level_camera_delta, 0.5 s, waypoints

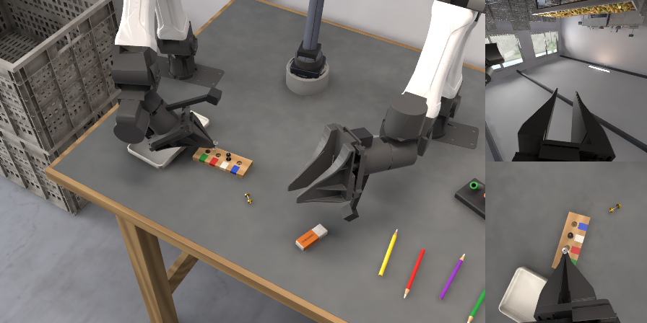R -93 855 815, 49 87 -2, 0 -3 -100, 1. L 68 716 571, -93 -14 -33, 35 -21 -91, 30. Camera 902, -2 75 67, 100 3 0

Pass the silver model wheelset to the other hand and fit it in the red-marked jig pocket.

R503514499500501502499 L500500500500500500499
